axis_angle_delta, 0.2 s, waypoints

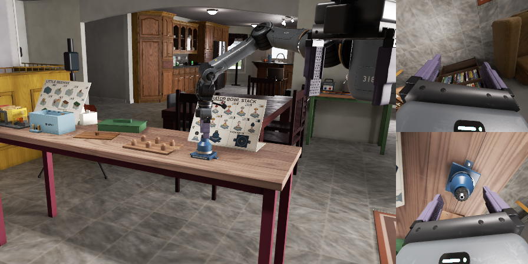R 152 -764 115, 0 0 -100, 50 86 0, 94. L 623 150 436, 0 0 -100, 0 100 0, 94. Base. Camera 1077 401 487, -59 -77 -24, -80 60 2

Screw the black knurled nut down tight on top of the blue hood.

right position: 0.0 0.0 3.5; rotation: -0.30 -0.94 -0.16 0.1
left position: 0.0 0.0 0.0
base: 0.0 0.0 0.0
